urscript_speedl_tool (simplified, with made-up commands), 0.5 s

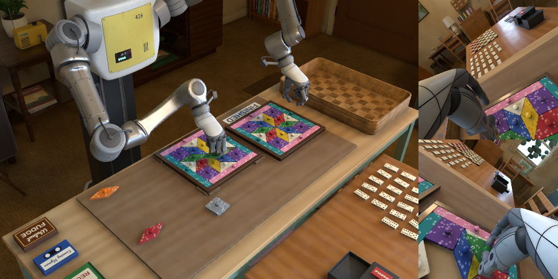R 21 1025 1293, 2 100 -2, 58 -2 -81, 1, tips 18 38 122, 19 64 124, 7 47 74, -11 44 65. L 317 950 1495, 0 100 0, -76 0 65, 11, tips 17 -32 122, 18 -70 124, 7 -47 80, -11 -44 71. Base. Camera 1092, 0 60 80, 100 0 0

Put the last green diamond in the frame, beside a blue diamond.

right: speedl(in_tool([0.098, -0.064, 0.036, -0.02, -0.01, 0.17]), a=5)
right: rq_move(255)
right: set_thumb([0.000, 0.000, 0.000])
right: set_index([0.000, 0.000, 0.000])
right: set_middle([0.000, 0.002, -0.002])
right: set_ring([0.000, 0.000, 0.000])
left: speedl(in_tool([0.000, 0.000, 0.000, 0.00, 0.00, 0.00]), a=5)
left: rq_move(228)
left: set_thumb([0.000, 0.000, 0.000])
left: set_index([0.000, 0.000, 0.000])
left: set_middle([0.000, 0.000, 0.000])
left: set_ring([0.000, 0.000, 0.000])
set_base([0.000, 0.000, 0.000])
